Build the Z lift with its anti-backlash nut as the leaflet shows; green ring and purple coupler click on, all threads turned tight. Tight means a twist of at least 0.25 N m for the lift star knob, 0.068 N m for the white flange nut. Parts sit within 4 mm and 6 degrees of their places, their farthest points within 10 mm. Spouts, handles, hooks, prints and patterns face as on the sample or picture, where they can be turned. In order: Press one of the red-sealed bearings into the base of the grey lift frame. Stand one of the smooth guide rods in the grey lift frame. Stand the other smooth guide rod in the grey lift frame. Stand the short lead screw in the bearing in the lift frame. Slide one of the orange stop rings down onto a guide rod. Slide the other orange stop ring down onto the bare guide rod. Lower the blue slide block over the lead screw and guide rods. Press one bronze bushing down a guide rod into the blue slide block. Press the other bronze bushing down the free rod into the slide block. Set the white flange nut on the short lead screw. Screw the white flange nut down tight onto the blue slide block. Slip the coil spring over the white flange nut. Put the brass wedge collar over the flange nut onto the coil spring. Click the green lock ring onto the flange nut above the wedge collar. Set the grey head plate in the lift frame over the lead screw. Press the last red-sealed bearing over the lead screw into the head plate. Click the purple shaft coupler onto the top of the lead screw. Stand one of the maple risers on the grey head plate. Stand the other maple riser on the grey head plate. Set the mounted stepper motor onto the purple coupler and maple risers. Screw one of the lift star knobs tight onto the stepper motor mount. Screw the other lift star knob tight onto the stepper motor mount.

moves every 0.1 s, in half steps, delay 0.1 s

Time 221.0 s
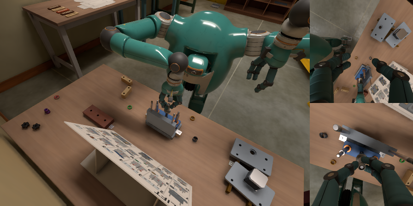C549 R527637363499600500406499534006t500486645i512507646m488511645e463579402 L601588356500600501487501401050t500534646i512467647m488467646e671554360

R500506500500606500500
R499506498498606501500
R499506498498608501500
R500508500499606498500
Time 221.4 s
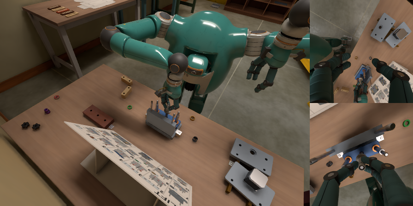C549 R527638363499600500459499591006t500486645i512507646m488511645e463578402 L601588356500600501487501401050t500534646i512467647m488467646e671554360

R498508501499606498500e499492503
R498506501500606500500
R498506501500606500500
R500508500500608500500
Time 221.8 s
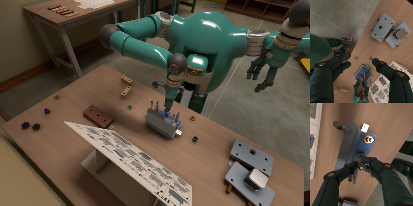C549 R527638363499600500536500593006t500486645i512507646m488511645e463576402 L601588356500600501487501401050t500534646i512467647m488467646e671554360

R499508503500606500500
R499506503500606500500
R499506503500606500500
R500508500500606500500
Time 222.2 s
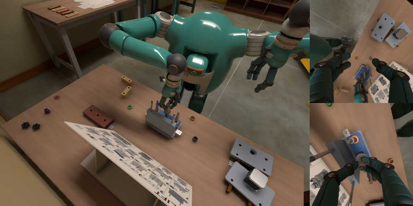C549 R526638363500600500588500548006t500486645i512507646m488511645e463576402 L601588356500600501487501401050t500534646i512467647m488467646e671554360

R500508500500600500500
R500506500500562500500
R498506501501522502500
hold
